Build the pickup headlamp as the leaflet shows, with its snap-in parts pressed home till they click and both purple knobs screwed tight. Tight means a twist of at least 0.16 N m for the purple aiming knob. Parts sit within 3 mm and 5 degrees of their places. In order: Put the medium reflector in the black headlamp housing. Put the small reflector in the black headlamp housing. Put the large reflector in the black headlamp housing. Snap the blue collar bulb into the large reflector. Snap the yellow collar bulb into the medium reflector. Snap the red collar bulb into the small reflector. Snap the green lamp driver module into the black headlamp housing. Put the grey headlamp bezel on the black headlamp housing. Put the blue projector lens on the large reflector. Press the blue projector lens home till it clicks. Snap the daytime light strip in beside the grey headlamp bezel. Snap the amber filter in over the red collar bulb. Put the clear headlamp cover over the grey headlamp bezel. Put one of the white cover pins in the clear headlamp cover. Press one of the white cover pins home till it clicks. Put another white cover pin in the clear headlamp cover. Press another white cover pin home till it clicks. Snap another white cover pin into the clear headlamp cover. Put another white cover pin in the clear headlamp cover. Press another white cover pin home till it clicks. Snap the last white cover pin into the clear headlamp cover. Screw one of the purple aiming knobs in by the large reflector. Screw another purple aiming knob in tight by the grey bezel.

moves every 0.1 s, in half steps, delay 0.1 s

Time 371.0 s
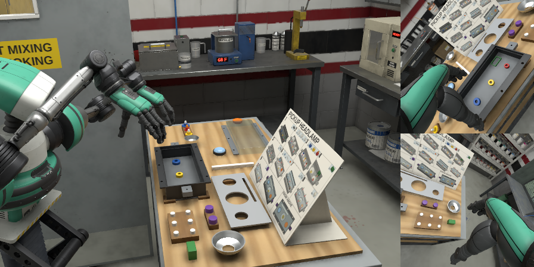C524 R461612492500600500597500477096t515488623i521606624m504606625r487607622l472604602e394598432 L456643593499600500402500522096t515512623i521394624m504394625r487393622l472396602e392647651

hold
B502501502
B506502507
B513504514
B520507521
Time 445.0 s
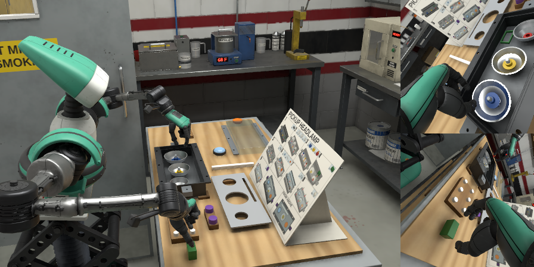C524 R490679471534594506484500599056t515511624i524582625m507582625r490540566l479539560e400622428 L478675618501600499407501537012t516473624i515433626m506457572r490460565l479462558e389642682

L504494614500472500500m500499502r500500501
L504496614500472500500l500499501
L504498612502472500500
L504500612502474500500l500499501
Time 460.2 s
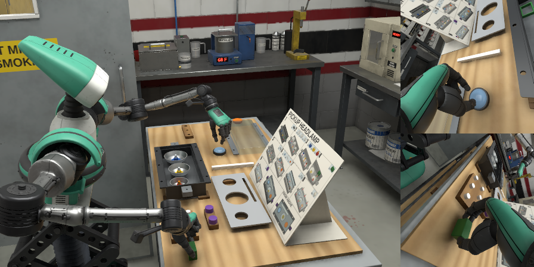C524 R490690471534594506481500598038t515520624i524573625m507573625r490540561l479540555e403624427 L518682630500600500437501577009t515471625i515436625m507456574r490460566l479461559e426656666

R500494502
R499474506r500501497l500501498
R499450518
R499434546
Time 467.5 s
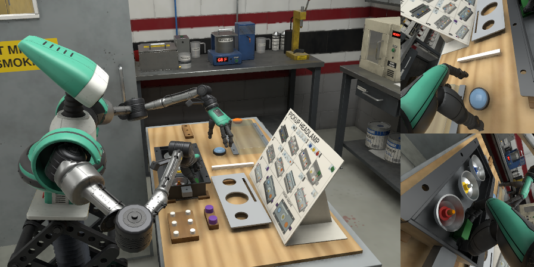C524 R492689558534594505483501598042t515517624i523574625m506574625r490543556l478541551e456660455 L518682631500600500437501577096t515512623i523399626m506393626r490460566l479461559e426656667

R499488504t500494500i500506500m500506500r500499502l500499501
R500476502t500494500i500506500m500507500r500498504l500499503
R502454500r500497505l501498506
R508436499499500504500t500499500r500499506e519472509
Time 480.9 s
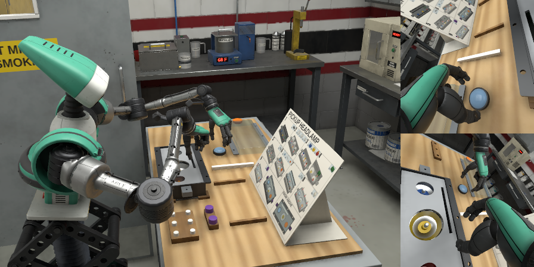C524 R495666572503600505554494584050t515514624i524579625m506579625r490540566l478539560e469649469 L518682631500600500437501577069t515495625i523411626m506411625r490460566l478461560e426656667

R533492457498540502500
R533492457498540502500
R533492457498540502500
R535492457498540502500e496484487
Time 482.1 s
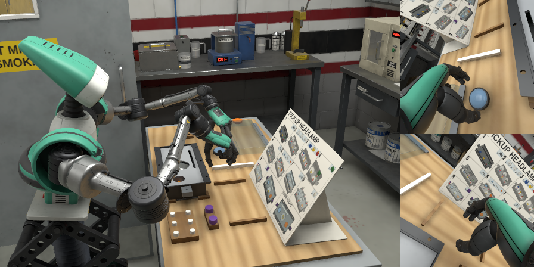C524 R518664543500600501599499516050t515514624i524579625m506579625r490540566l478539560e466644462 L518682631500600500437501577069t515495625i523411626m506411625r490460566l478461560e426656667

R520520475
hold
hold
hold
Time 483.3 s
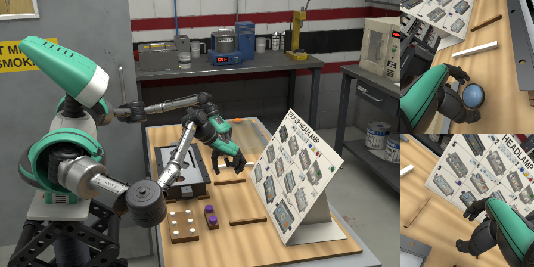C524 R521667539500600500599500511050t515514624i524579625m506579625r490540566l478539560e465645461 L518692631500600500437501577069t515495625i523411626m506411625r490460566l478461560e424660666

L500512500
L500504500
hold
Lt500496500m500502500
Lt501490500i500503500m500505500r500500497l501500498
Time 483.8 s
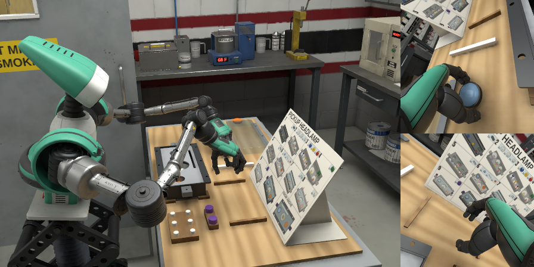C524 R521667539500600500599500511050t515514624i524579625m506579625r490540566l478539560e465645461 L518694631500600500437501577069t515495625i523411626m506411625r490460566l478461560e424660666

Lt501485499i500506500m500508499
L498500500t501483499i500507500m500509499r500500497l501500497
L500496498t501483498i500508499m500509498r500500497l501500497
L500494498t501485498i500509499m500510499r500500497
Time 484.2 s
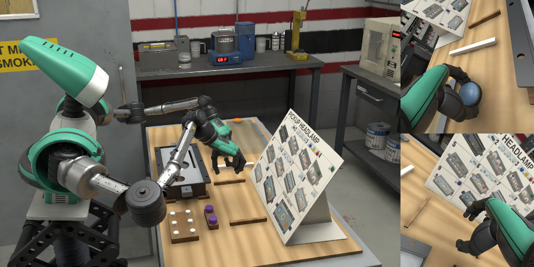C524 R521667539500600500599500511050t515514624i524579625m506579625r490540566l478539560e465645461 L518694631500600500437500577052t515484624i524417626m506418625r490460563l479461557e424660666

Li499510499m500511499r500500497l500500498
Lt500485498m500511499r500500497l500500498
Ll500500498
Lt500483497r500499497l500499498
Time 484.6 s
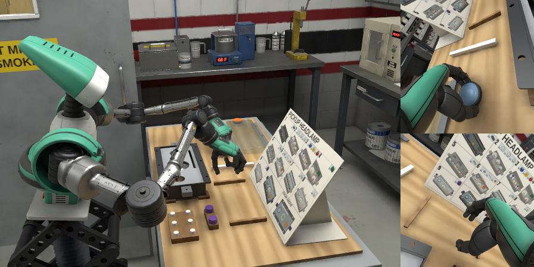C524 R521667539500600500599500511050t515514624i524579625m506579625r490540566l478539560e465645461 L518693631500600500437501577051t516485624i524419625m506420625r490460559l479461554e424660666

L500498500l500499498
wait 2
Lr499499499l500499499
L500494500
L498474500
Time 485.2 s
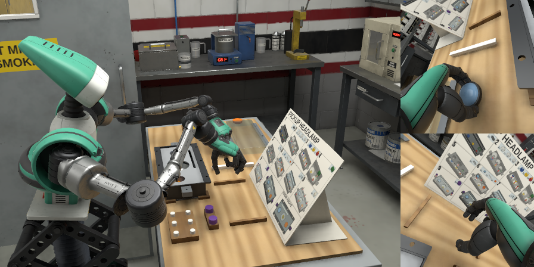C524 R521667539500600500599500511050t515514624i524579625m506579625r490540566l478539560e465645461 L518693631500600500437501577051t515485624i524419625m506420625r490459557l478459552e424660666

L492450497r500498499
L478428488
L459420479e485470520
L438426470
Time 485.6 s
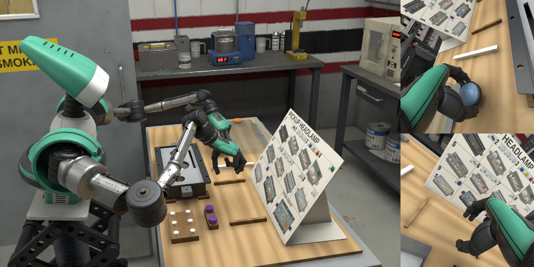C524 R521667539500600500599500511050t515514624i524579625m506579625r490540566l478539560e465645461 L515683629501600500437501577051t515485624i524419625m506420625r490457556l478459551e423656668

L421444461
L410462455
L406474452
L404484452500500502500
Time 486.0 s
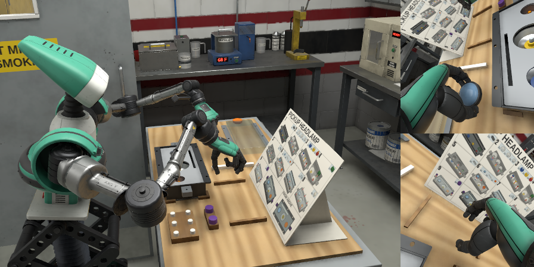C524 R521667539500600500599500511050t515514624i524579625m506579625r490540566l478539560e465645461 L500672622501600500436501577051t515485624i524419625m506420625r490457556l478459551e413653675

L404492452
L404500452
L410510453
L429524464
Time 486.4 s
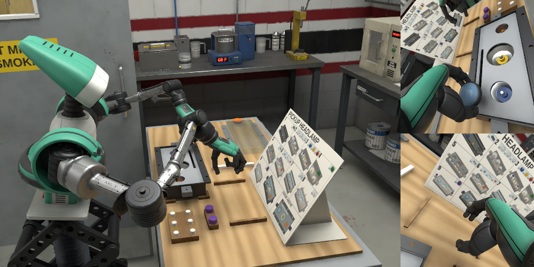C524 R521667539500600500599500511050t515514624i524579625m506579625r490540566l478539560e465645461 L480671612501600500436500577051t515485624i524419625m506420625r490457556l478459551e401649679

L453532476
L478524488
hold
L498500500
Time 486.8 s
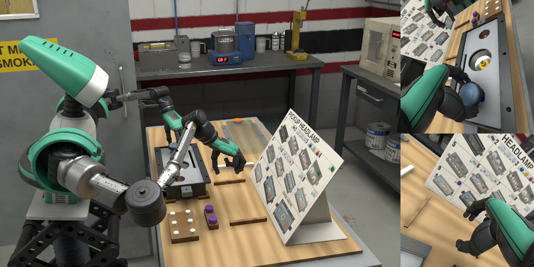C524 R521667539500600500599500511050t515514624i524579625m506579625r490540566l478539560e465645461 L472675608501600500436501577051t515485624i524419625m506420625r490457556l478459551e395647680

hold
hold
L500506500507500495500
L498512500514500490500
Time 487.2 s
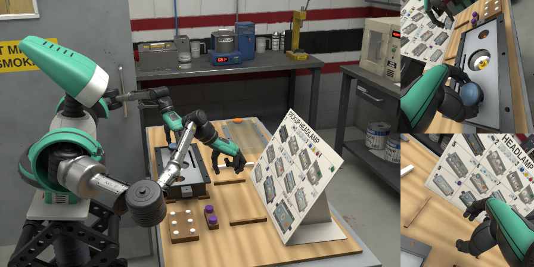C524 R521667539500600500599500511050t515514624i524579625m506579625r490540566l478539560e465645461 L472676608501600500436500577051t515485624i524419625m506420625r490457556l478459551e395647680

L498516500511500492500
L498514500
L500514500
L500510500
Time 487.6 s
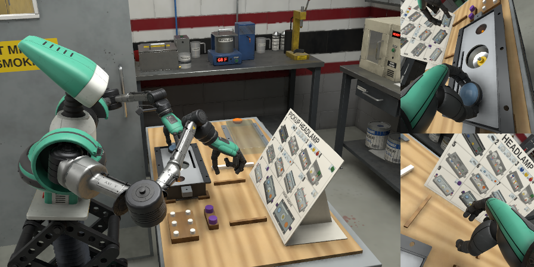C524 R521667539500600500599500511050t515514624i524579625m506579625r490540566l478539560e465645461 L472679608505600506436499577051t515485624i524419625m506420625r490457556l478459551e395648681

hold
hold
L500502500t501487498i500506499m500508498
Lt500496500i500502500m500503500
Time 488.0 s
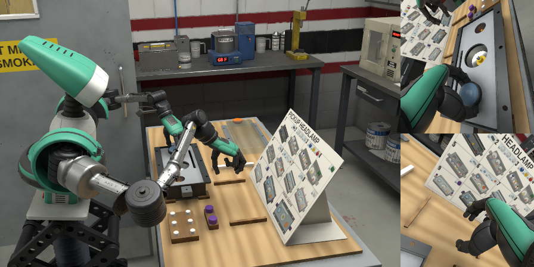C524 R521667539500600500599500511050t515514624i524579625m506579625r490540566l478539560e465645461 L472679608505600506436499577051t515485624i524419625m506420625r490457556l478459551e394648681

Lt500501500i500499500m500499500
Lt500501500i500498500m500498500
Lt500501500i500497500m500498500
Lt500501500i500496500m500497500
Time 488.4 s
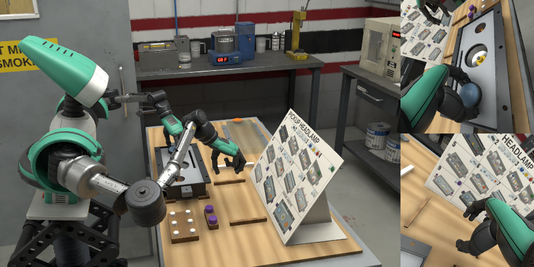C524 R521667539500600500599500511050t515514624i524579625m506579625r490540566l478539560e465645461 L472680608505600506436499577055t515488624i524418625m506418625r490457556l478459551e394647681

Lt500505500i500494500m500495500r500501501l500501501
Li500493500m500497500r500501502l501502503
Lr500502506l501502505
Li500495500r500501504l500501503
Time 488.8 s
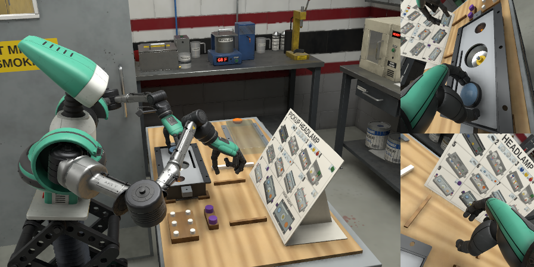C524 R521667539500600500599500511050t515514624i524579625m506579625r490540566l478539560e465645461 L472680608505600506436499577064t515492624i524412625m506414625r490458558l479460554e394647681

Lr500501507l500500502
Lr500501505l500500502
Li500499500
L500500500
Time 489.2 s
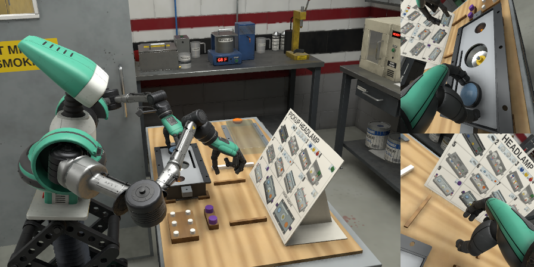C524 R521667539500600500599500511050t515514624i524579625m506579625r490540566l478539560e465645461 L472680608505600506436499577065t515493624i524410625m506414625r490460565l478461557e394647681

L500496500r500500501l500500502
L500480500i500500501
L500464500i500502501
L497456504i500504500l501500501
L493462507
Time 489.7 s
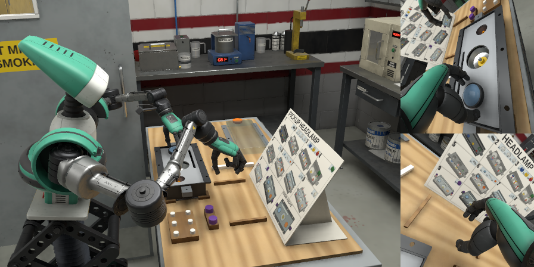C524 R521667539500600500599500511050t515514624i524579625m506579625r490540566l478539560e465645461 L472675608505600506436499577065t515493624i523411626m506414625r490460566l478461559e396647680

L485476516504500503500
L478490523507500505500i500501500
L475498528509498508500
L475502528509498508500
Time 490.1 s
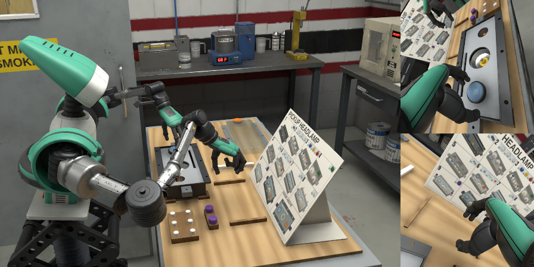C524 R521667539500600500599500511050t515514624i524579625m506579625r490540566l478539560e465645461 L468671612503600509436495577063t515493624i523414625m506414625r490460566l479461559e392644681

L483508517507500507500
L493514507
L500518500
L502520500
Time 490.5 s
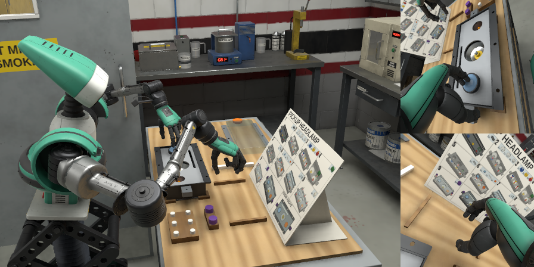C524 R521667539500600500599500511050t515514624i524579625m506579625r490540566l478539560e465645461 L466673615499599513436490577063t515493624i523414625m506414625r490460566l479461559e390642682

L500524500
L500526500
L500526502i501498500
L499522504i501497500m500498500
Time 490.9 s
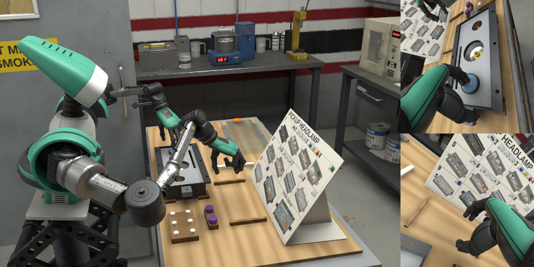C524 R521667539500600500599500511050t515514624i524579625m506579625r490540566l478539560e465645461 L466674614501599511436492577061t515493624i523417625m506416625r490460566l479461559e389642682

L499510504
L499500506i502496501m501497501
L499498504i502496501m501497501
hold
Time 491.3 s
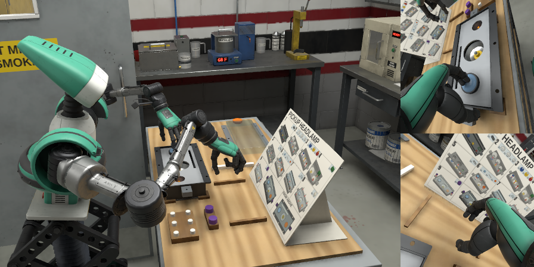C524 R521667539500600500599500511050t515514624i524579625m506579625r490540566l478539560e465645461 L466674615500599512436491577063t515493624i524415625m506414625r490460566l479461559e389642682

Lm500499500
Lm500501500
hold
Rt500499500i500502500m500499500 Li500498500
Rt500494501i498508501m499490497
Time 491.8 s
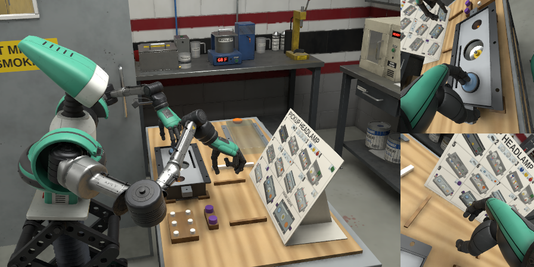C524 R521667539500600500599500511050t515514624i524579625m506579625r490540566l478539560e465645461 L466674615500599513436490577064t515493624i524414626m507414626r490460566l479461559e390642682

Rt500484501i495518501m499472479
Rt500478499i493522499m500466460
Rt500480498i494518497m500478460
Rm501491473 Li500499500
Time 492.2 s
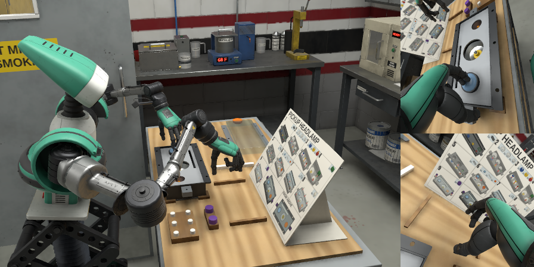C524 R521667539500600500599500511062t515497625i518600626m505547596r490540566l478539560e465645461 L466674615499599513436490577064t515493624i524414626m507414626r490460566l479461559e390642682

Ri498504499m501499488
Rm501499494
Rm500500496
hold
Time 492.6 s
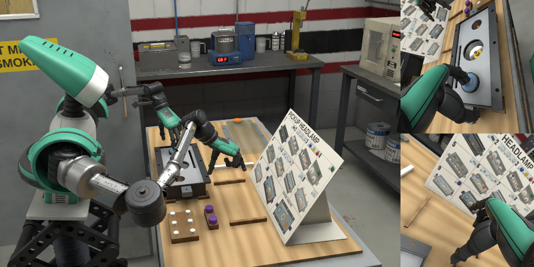C524 R521667539500600500599500511072t515488623i515606624m506544576r490540566l478539560e465645461 L466674615499599513436490577064t515493624i524414625m507414626r490460566l479461559e390642682

hold
L513474496500502500500t500495500i500505500m500506500e525504498
L530452493498504500500t500489500i500511500m500511500e556518491
L564456482496512499500t500488500i500511500m500512500e592538481
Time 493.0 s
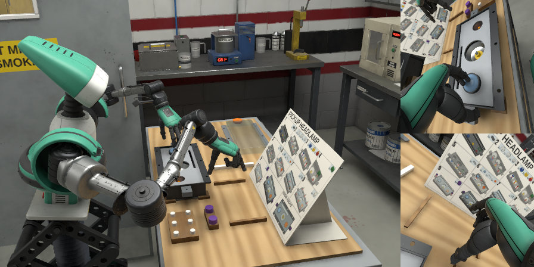C524 R521667539500600500599500511072t515488623i515606624m506544575r490540566l478539560e465645461 L468669615500599512437490577055t515488625i524418626m507419626r490460566l479461559e395644681

L591480474492522501500t500489500i500512500m500513500
L610498469490528500500t500490500i500505500m500506500
L612508470488530498500t500496500i500506500m500506500
L612514470488532498500t500497500i500505500
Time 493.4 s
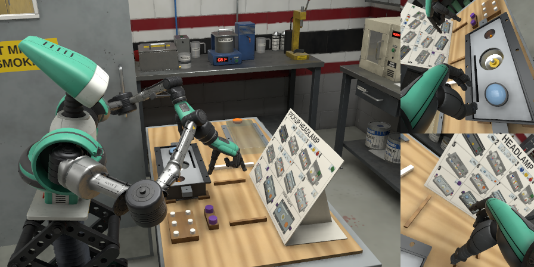C524 R521667539500600500599500511072t515488623i515606624m506544575r490540566l478539560e465645461 L489667609501600505452496588032t515476625i524429626m507430626r490460566l479461559e417653673

L612518472488532498500i500502500
L612520472488532496500t500493498i499504499m500504498r500500499l500500499
L612524472488532496500t500498499i500502499m500501499r500500499l500500501
L610528471488530496500t500499500i500501500m500499500r499500500
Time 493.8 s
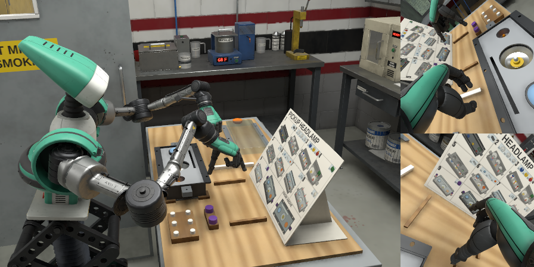C524 R521667539500600500599500511072t515488623i515606624m506544575r490540566l478539560e465645461 L508671603501600498470503595024t515473624i523433625m507434625r490460566l479461559e432655662

L606536473488526496500r500500501l500500501
L582542479492518497500
L557544485496510497500
L529530495
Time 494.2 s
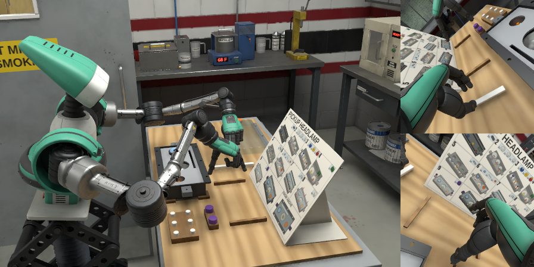C524 R521667539500600500599500511072t515488623i515606624m506544575r490540566l478539560e465645461 L528679597500600490487509599026t515474624i524433625m507432625r490460567l479461560e449652641

hold
L501502504
hold
hold
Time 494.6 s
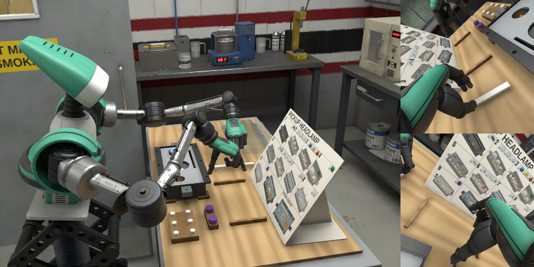C524 R521667539500600500599500511072t515488623i515606624m506544575r490540566l478539560e465645461 L529681597501600491487510599026t515474624i524433625m507432625r490460567l479461560e450652640

Rt500505501i499489502 L504514503500502500500
Rt500510502i499484502 L507530505
Rt500511501i500486501 L505542505
Rt500512500i500496500 L502544502
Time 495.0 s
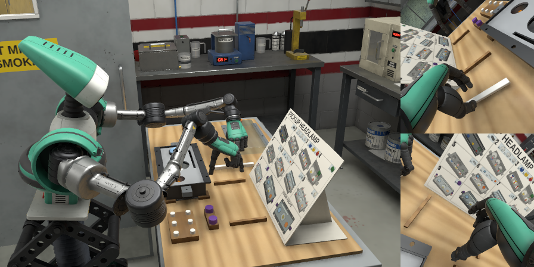C524 R521667539500600500599500511056t515497625i515591626m506544575r490540566l478539560e465645461 L530686598501600490488510599026t515474624i524433625m507432625r490460567l479461560e450654639

Rt500502500i501500500 L500540500e495512503
Rt500506500i500492500m500500499r500500499l500500499 L500530500
Rt500502500i500498500r500500501l501500500 L500518500
Rt500508500i500495500r500500499 L498512500
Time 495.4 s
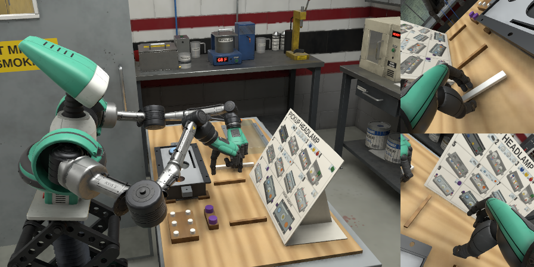C524 R521667539500600500599500511046t515504625i515586626m506544574r490540566l478539559e465645461 L530693598501600491488510599026t515474624i524433625m507432625r490460567l479461560e449656639

Rt500501500i500503500r500500501
Rm500500501
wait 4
L500496500t500498500i500503500m500503500
L500494500t500495500i500505500m500505500
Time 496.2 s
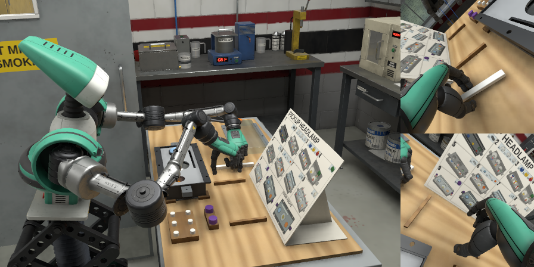C524 R521667539500600500599500511046t515505625i515589626m506544575r490540566l479539560e465645461 L530693598501600491488509599025t515473624i524433625m507432625r490460567l479461560e449656639

Li500505500m500505500
L500496498t500496500i500505500m500505500
Lt500496500i500505500m500505500
L500498500i500505500m500505500
